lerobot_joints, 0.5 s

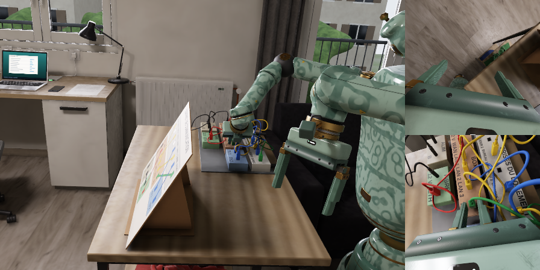R joints 113 36 -129 93 -141 113 -69, 522 -374 56, -2 -66 -75, -100 2 1, 23. L joints 138 59 -116 109 -120 108 -134, 503 344 237, 20 15 -97, 57 -82 -1, 110. Torso joints 268. Base. Camera 747 932 582, -7 -93 -36, -100 5 6
{"right_j1.pos": 112.5, "right_j2.pos": 36.4, "right_j3.pos": -129.4, "right_j4.pos": 93.3, "right_j5.pos": -141.5, "right_j6.pos": 112.7, "right_j7.pos": -68.5, "right_grip.pos": 21, "left_j1.pos": 137.7, "left_j2.pos": 59.3, "left_j3.pos": -116.1, "left_j4.pos": 108.6, "left_j5.pos": -119.8, "left_j6.pos": 107.7, "left_j7.pos": -134.2, "left_grip.pos": 100, "t1.pos": 267.8, "forward.pos": 0.0, "left.pos": 0.0, "turn_left.pos": 0.0}

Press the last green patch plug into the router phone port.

{"right_j1.pos": 114.3, "right_j2.pos": 35.6, "right_j3.pos": -129.3, "right_j4.pos": 94.2, "right_j5.pos": -140.6, "right_j6.pos": 114.3, "right_j7.pos": -69.1, "right_grip.pos": 22, "left_j1.pos": 137.7, "left_j2.pos": 59.3, "left_j3.pos": -116.1, "left_j4.pos": 108.7, "left_j5.pos": -119.8, "left_j6.pos": 107.7, "left_j7.pos": -134.2, "left_grip.pos": 100, "t1.pos": 267.7, "forward.pos": -0.1, "left.pos": 0.0, "turn_left.pos": 0.0}
